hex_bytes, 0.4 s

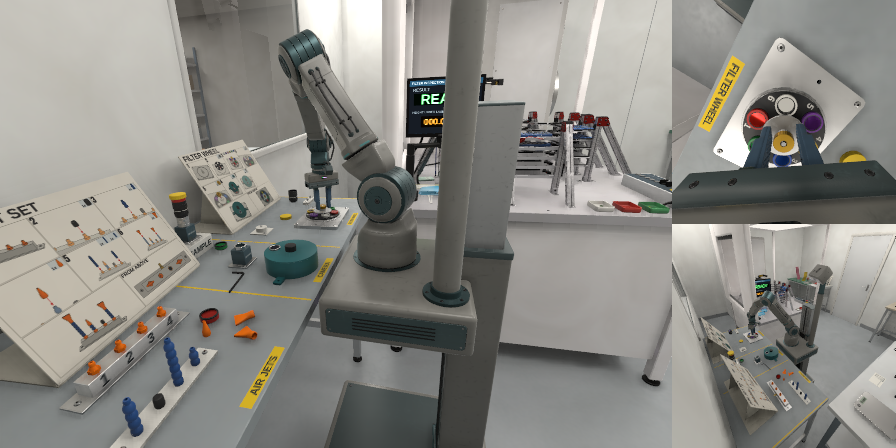R -63 363 1154, 0 100 1, -91 0 -42, 30. Base. Camera 420, -2 35 93, 100 5 0

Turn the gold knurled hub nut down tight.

6807F37FA800800800B90801800803
